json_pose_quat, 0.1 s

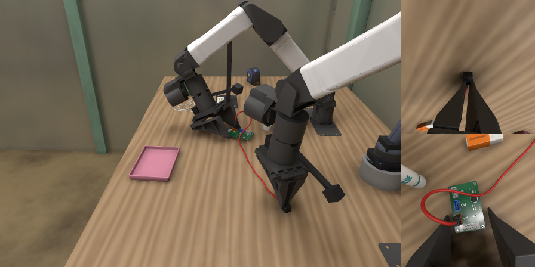R 347 -201 14, -46 21 -86, 42 91 0, 66. L 249 118 17, 7 -14 -99, 93 38 1, 7. Camera 379 618 455, 7 -87 -48, -100 -7 -2
{"right": {"position": [0.347, -0.201, 0.014], "rotation": [0.254, -0.209, -0.943, -0.056], "gripper": 0.066}, "left": {"position": [0.249, 0.118, 0.017], "rotation": [0.068, 0.556, 0.827, -0.037], "gripper": 0.007}}

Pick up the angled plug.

{"right": {"position": [0.346, -0.201, 0.014], "rotation": [0.255, -0.210, -0.942, -0.056], "gripper": 0.039}, "left": {"gripper": 0.000}}
